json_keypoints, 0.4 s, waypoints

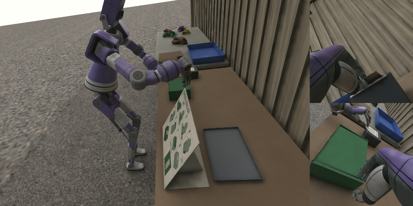R 534 -160 922, 0 0 -100, 19 98 0, 29, tips 15 25 124, 21 69 126, 4 69 125, -13 70 121. L 549 262 870, 88 2 -48, -48 -1 -88, 0, tips 15 -41 123, 21 -53 125, 4 -53 124, -13 -50 122. Base. Camera 453 -1324 1532, -11 84 -53, 99 4 -13
{"right": {"points": [534.5, -160.2, 1042.1, 529.7, -184.5, 922.1, 539.0, -135.9, 922.0], "thumb": [15.4, 24.9, 124.1], "index": [20.8, 69.4, 125.5], "middle": [3.7, 69.4, 125.1], "ring": [-12.6, 70.2, 121.3]}, "left": {"points": [443.2, 258.8, 927.0, 543.9, 261.6, 861.1, 553.5, 261.7, 878.7], "thumb": [15.3, -41.3, 123.1], "index": [20.7, -52.5, 124.6], "middle": [3.7, -52.9, 124.2], "ring": [-12.6, -50.2, 122.0]}, "base": [0.0, 0.0, 0.000]}

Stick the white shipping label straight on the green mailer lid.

{"right": {"points": [534.6, -160.1, 1042.5, 529.7, -184.7, 922.5, 539.1, -135.6, 922.5], "thumb": [15.5, 24.6, 124.2], "index": [20.8, 69.6, 125.6], "middle": [3.7, 69.2, 125.0], "ring": [-12.6, 70.2, 121.4]}, "left": {"points": [440.2, 231.1, 976.1, 548.4, 233.8, 923.3, 555.6, 233.9, 942.0], "thumb": [16.3, -53.6, 118.3], "index": [20.2, -45.2, 121.7], "middle": [4.0, -49.6, 122.6], "ring": [-11.8, -47.6, 120.6]}, "base": [-0.1, 0.1, 0.000]}
